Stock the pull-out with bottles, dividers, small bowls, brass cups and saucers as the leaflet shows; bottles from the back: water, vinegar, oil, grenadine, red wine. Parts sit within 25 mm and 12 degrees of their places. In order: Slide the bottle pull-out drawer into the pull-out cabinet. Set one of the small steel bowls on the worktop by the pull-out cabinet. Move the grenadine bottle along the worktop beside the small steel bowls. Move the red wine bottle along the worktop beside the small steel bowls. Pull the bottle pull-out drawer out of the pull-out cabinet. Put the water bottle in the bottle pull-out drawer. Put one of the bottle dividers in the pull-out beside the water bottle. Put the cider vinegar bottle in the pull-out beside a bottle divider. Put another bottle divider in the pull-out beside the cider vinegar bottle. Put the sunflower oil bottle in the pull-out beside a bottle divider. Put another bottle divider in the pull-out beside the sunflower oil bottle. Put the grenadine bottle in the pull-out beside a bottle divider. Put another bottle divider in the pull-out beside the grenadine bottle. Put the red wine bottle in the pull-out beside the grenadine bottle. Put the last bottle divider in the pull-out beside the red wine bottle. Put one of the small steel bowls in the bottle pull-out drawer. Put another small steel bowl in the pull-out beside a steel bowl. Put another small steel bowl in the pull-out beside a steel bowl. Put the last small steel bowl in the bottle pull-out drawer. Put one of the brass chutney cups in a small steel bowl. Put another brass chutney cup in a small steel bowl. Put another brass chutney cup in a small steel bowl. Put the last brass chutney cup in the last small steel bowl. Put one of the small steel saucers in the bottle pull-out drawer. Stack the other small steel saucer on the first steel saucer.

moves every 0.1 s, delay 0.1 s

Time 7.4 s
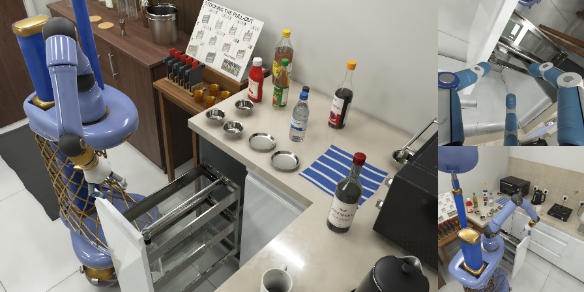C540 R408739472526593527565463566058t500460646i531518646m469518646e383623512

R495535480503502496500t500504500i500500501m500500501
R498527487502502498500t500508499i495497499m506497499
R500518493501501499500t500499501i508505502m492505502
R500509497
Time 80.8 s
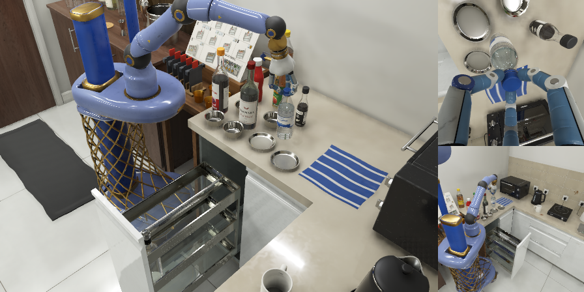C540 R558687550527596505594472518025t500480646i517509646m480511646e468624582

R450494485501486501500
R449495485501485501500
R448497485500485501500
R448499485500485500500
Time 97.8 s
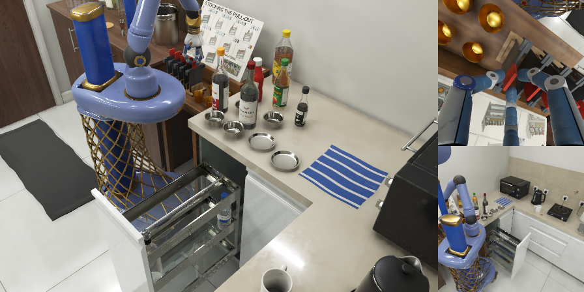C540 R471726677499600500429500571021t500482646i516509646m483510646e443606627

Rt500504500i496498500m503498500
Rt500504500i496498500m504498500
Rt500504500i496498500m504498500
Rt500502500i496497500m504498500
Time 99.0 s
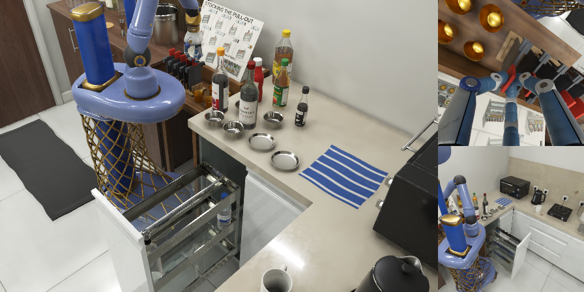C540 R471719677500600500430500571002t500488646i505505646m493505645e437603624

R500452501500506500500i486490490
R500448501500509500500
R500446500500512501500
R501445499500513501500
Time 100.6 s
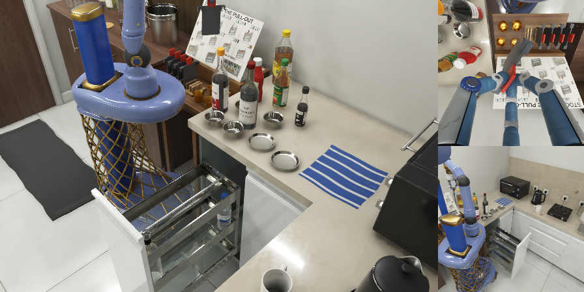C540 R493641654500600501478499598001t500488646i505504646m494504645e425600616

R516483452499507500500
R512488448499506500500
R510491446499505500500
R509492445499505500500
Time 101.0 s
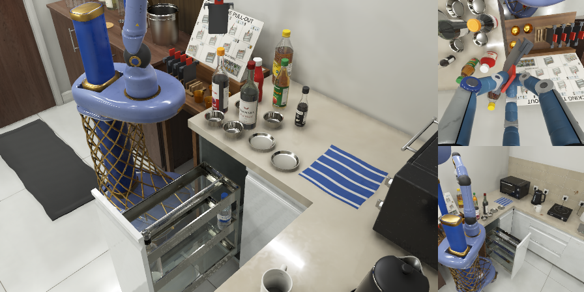C540 R500633634500600501488499599002t500488646i505504646m494504645e427601614

R509492445499506500500
R508495446499506500500
R507500448499506500500
R505510451499506500500
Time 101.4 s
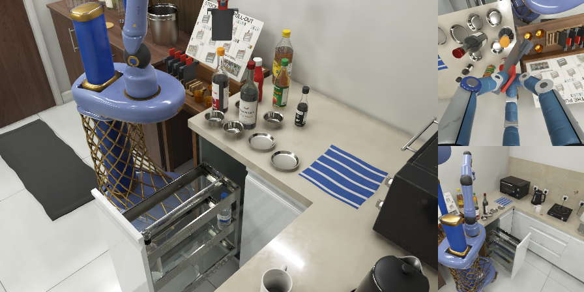C540 R503629607500600501497499600002t500488646i505504646m494504645e430601610

R503520455499507500500
R500530459499508500500
R498537461499508500500
R497540462499509500500
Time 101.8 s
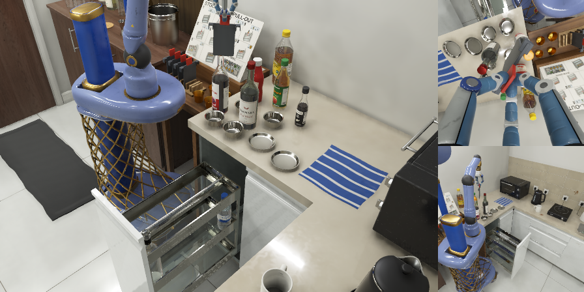C540 R504638590500600501506499600002t500488646i505504646m494504645e430601608

R497541463499509499500
R497541463499508499500
R497541462499508500500
R498541462499509500500
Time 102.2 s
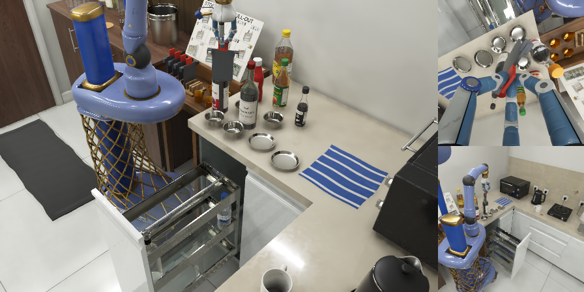C540 R502658572500600501520499598002t500488646i505504646m494504645e430601605

R498541463499509500500
R497542463499509500500
R497542462499509499500
R497541462499508499500
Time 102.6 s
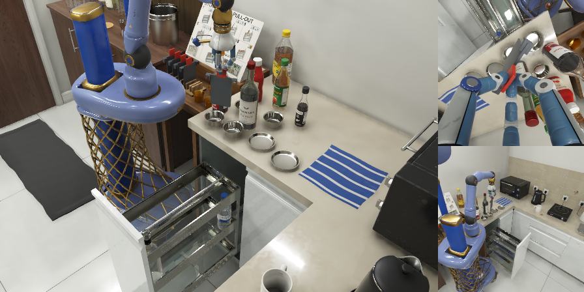C540 R501676555500600501533499594001t500488646i505504646m494504645e436603599

R497542464499508500500
R498543466499509500500
R498544469499509500500
R498547477499508500500e521512485
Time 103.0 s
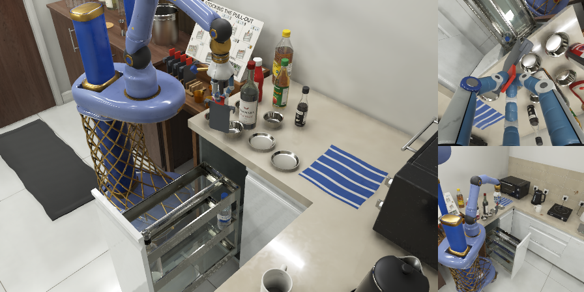C540 R499692541500600501544499590001t500488646i505504646m494504645e442606593

R499550486499508499500t500514493i487492492
R500553494499508499500
R500555498499508500500
R500556500499508500500
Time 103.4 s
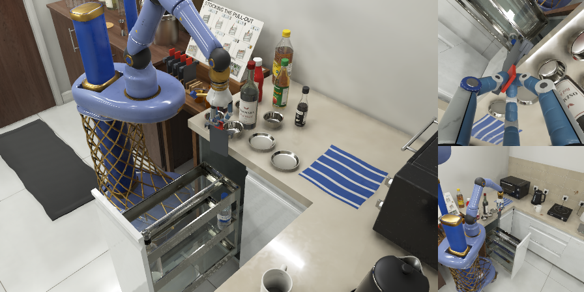C540 R499714534500600501554499584002t500488646i505505646m494505645e451612586

R501556501499508499500
R500556502499508499500
R500556502500508500500
R501553502500507500500
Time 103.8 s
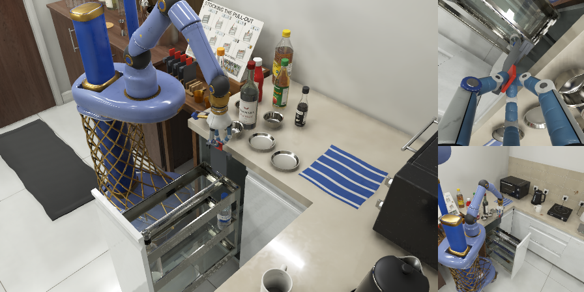C540 R499738533500600500564500577002t500488646i505505646m494505645e460620578

R500547501499506499500
R499536501499504499500e516521491
R500525501500503500500
R501513501
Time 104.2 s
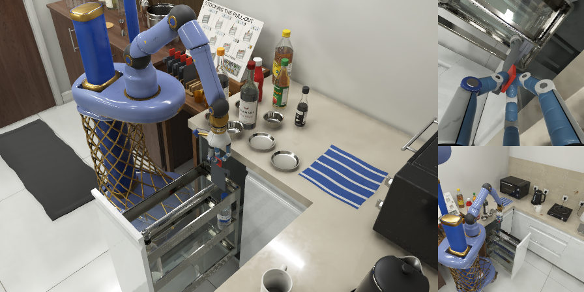C540 R499760534500600500570500571002t500488646i505505646m494505645e470633571

hold
hold
hold
R500504500
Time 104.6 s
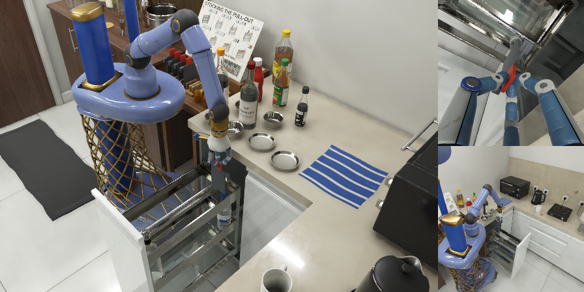C540 R499762534500600501571500570002t500488646i505505646m494505645e470634571

R499510500500499499500
R499521500
R499532501
R500538501
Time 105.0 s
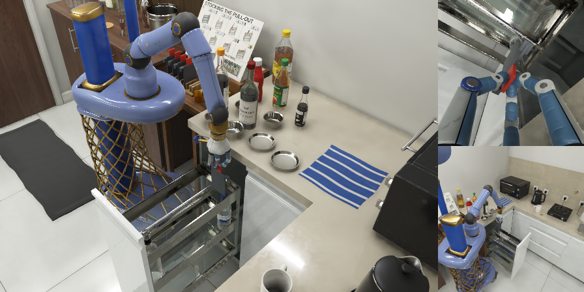C540 R499769534501600501571499571002t500488646i505505646m494505645e472640567

R500539500
R501538502
R502536503
R502531503
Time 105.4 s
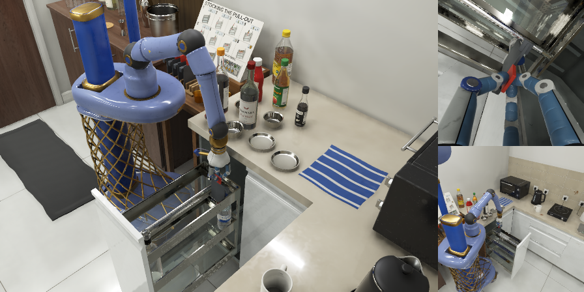C540 R499784534500600501571499571002t500488646i505505646m494505645e476650563

R502525503
R501518502
R500513500
R500507499i486490490
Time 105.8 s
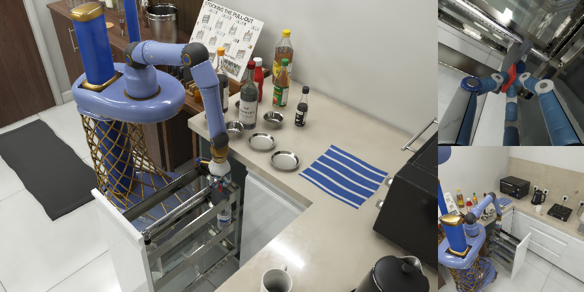C540 R500796536500600501571499571001t500488646i505505646m494505645e479659560

hold
hold
Rt500510495i489492492m510493493
Rt500503499i496497498m503497498
Rt500499500i501500500m499500500
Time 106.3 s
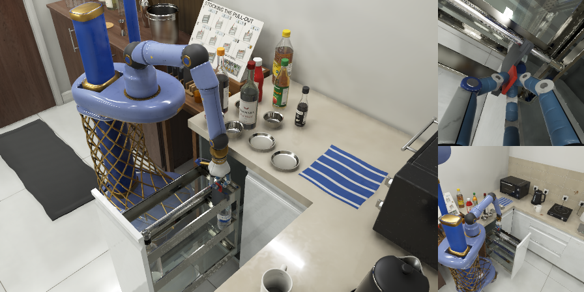C540 R500797535501600500571499571002t500489646i505506646m494505645e479660560

Rt500499500i501500500m499500500
Rt500499500i501501500m499501500
R500500500t500498500i502501500m498501500
Rt500496500i506502500m496502500
Rt500495500i508503500m495502501
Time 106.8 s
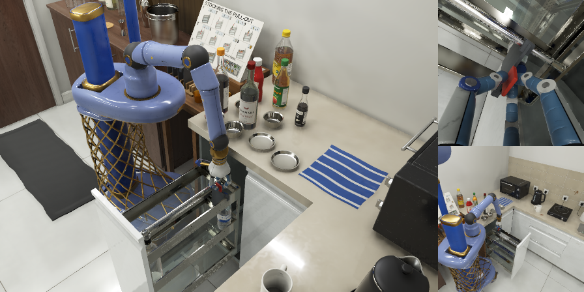C540 R500798535501600501571499571007t500486646i507507647m492507646e479661560

Rt500498500i506502500m495501501
Ri503500500
Rt500501500
Rm499500500
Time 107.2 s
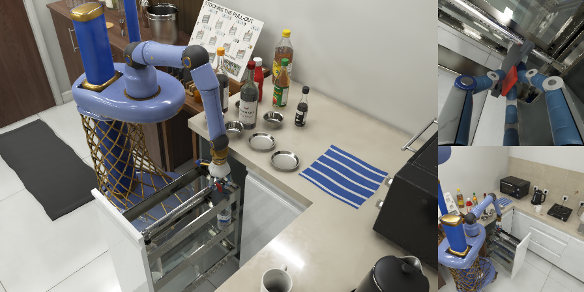C540 R500798535501600501571499571017t500483646i514509646m486508647e479661560

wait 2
R500496500
R500491500
R498484500500500499500
R497478500500499497500t500497500i503501500m497502500
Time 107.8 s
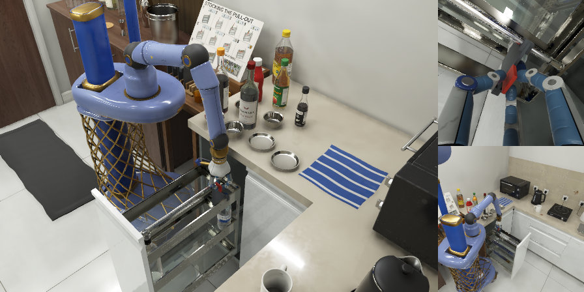C540 R500796535501600501571499571017t500483646i514508646m486508647e478659560

R493471500500498496500t500491500i508504500m492504500
R489465500500497496500t500487500i512507500m488507500
R484459500500496498500t500487500i512507500m488507500
R482455501500495499500e477459510
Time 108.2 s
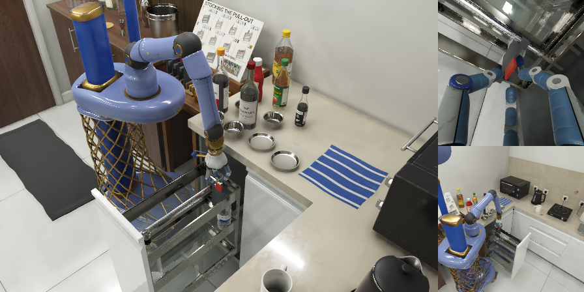C540 R496781535507600500568496573038t500472646i523513646m477513647e468642560

R481452501500494500500
R481451502501494500500
R486452506501493500500
R493454511500492501500
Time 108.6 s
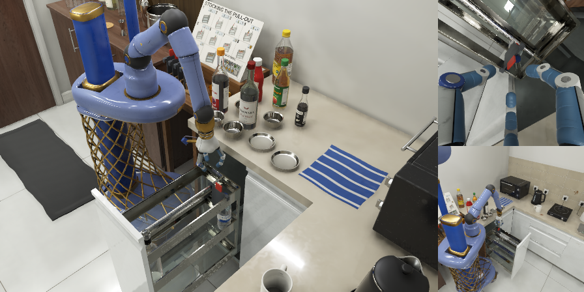C540 R488760537508600500561495579051t500466646i529517646m471517647e456625567

R501455518500490501500
R508457524500489501500
R512458527500488501500
R515458529500488501500
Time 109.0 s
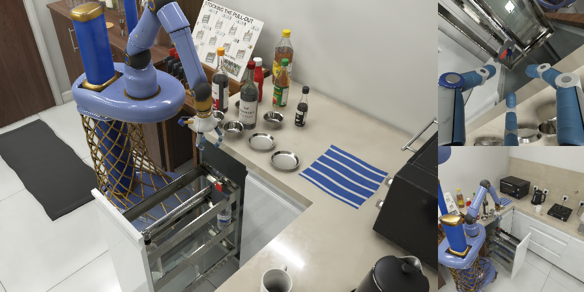C540 R488743544508600500550496586051t500466646i529517646m471517647e451615578

R516458530500488500500
R516458530500487500500
R516458530500487501500
R517458531500488501500
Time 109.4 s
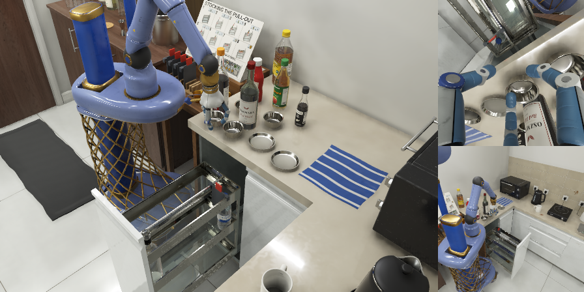C540 R495725556508600500533498594051t500466646i529517646m471517647e443607591

R516458530500488500500
R516458530500487500500
R517457530500487500500
R517458530500487500500
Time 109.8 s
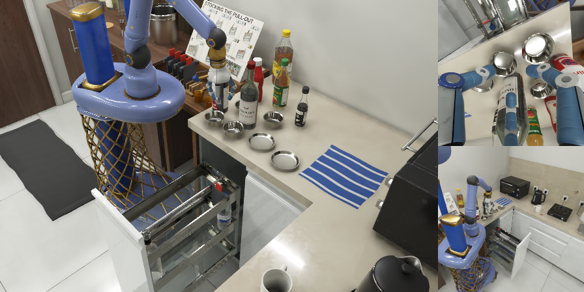C540 R502706569507600499515499599051t500466646i529517646m471517647e435603601

R516458531500487500500
R516458531500488501500
R516458530500488501500
R516459530500487500500
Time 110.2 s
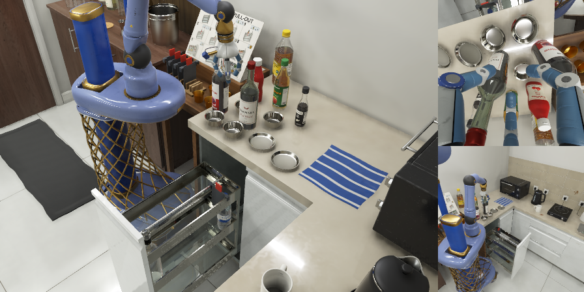C540 R510685584507600499495501600051t500466646i529517646m471517647e430601606

R518462529500488500500
R522467528500490500500
R529479526501492500500
R536490524501494500500
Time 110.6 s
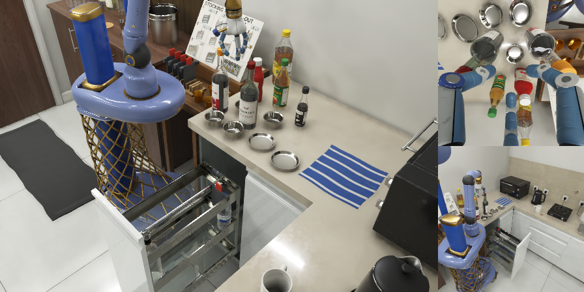C540 R517671595507600499480502598051t500466646i529517646m471517647e433601607

R543500522
R547508520
R549512519
R549513519
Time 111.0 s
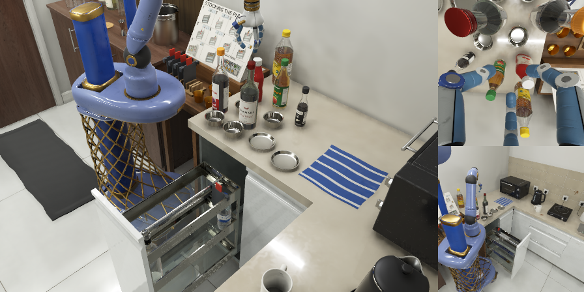C540 R535670604507600500475502597051t500466646i529517646m471517647e450607604

R549513520
R548514519500500499500
R542515517
R535516514
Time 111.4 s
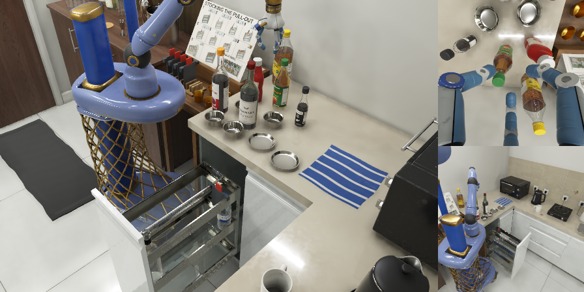C540 R556675612506600500475501597051t500466646i529517646m471517647e472621605

R524514509
R514512505
R506507502
hold
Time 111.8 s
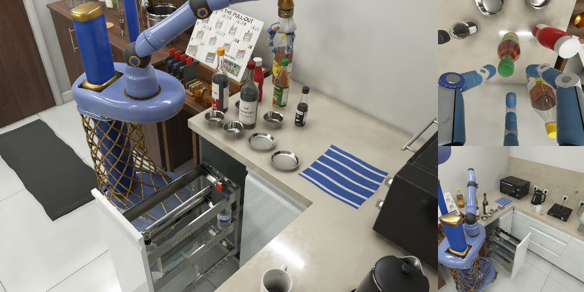C540 R567681616507600500475502597051t500466646i529517646m471517647e483633609

hold
hold
R501503498
R502507496
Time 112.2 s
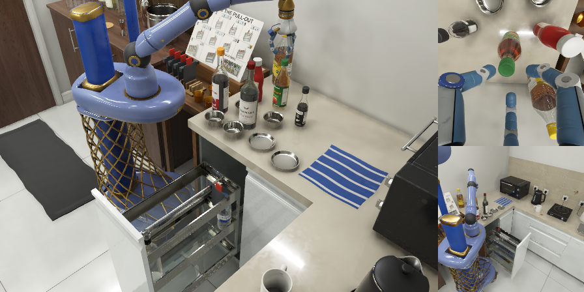C540 R568682616507600500475502597051t500466646i529517646m471517647e483633609

R503513495
R503517495t500502500i498499500m502499500
R502516496t500508500i493496500m507496500
R501513498t500512500i490494500m510494500
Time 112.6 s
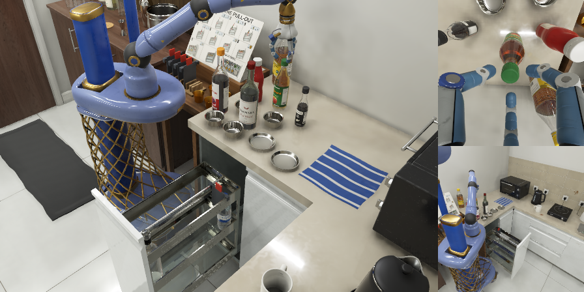C540 R569687614507600500475502597050t500467646i529516646m471517647e484634608

R500507500t500512500i490494500m510494500
Rt500512500i490494500m511494500
Rt500503500i497498500m502499499
Rt500506496i490495494m511494494
